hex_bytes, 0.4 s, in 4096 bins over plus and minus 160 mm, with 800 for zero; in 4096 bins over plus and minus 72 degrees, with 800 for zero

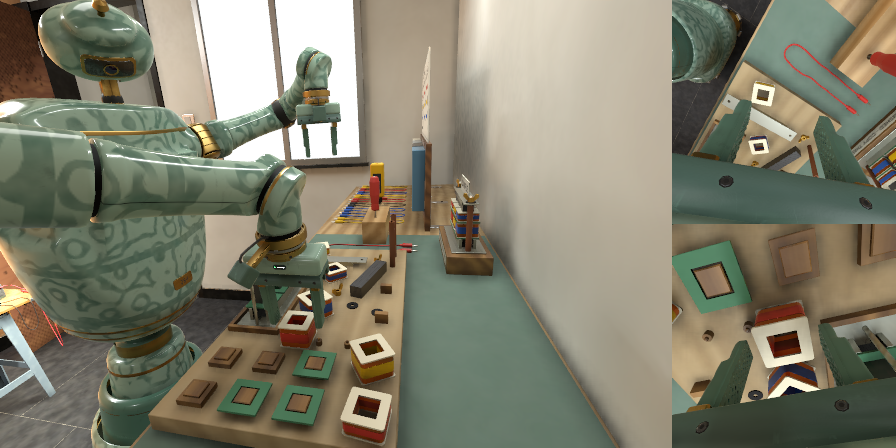R -80 279 440, 3 99 14, -97 -1 23, 63. L -44 63 887, 1 100 0, 99 0 15, 60. Base. Camera 348, -2 29 96, 100 7 0

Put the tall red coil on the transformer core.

8198068798008008006C6800800800800800800745800800800
